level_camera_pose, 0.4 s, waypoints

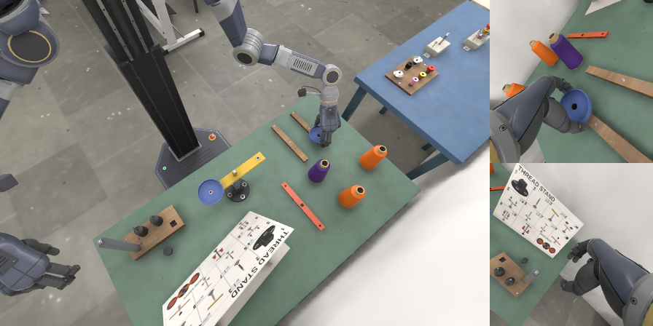R -397 546 11, 0 100 0, 78 0 -62, 48, tips 15 15 124, 24 78 125, 7 78 125, -10 40 66, -22 39 60. L 292 856 501, 0 100 0, -16 0 99, 75, tips 15 -3 125, 24 -93 126, 6 -93 125, -10 -42 57, -22 -41 51. Base. Camera 900, -1 92 40, 100 1 0
R401637253500600500578500438048t500500500i500500500m500500500r500500500l500500500 L573714375500600500484500599075t500500500i500500500m500500500r500500500l500500500 B500500500

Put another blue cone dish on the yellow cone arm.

Rt500501500m500499500 L563703369501600501484500599060t502462495i498521500m500521497r499500499
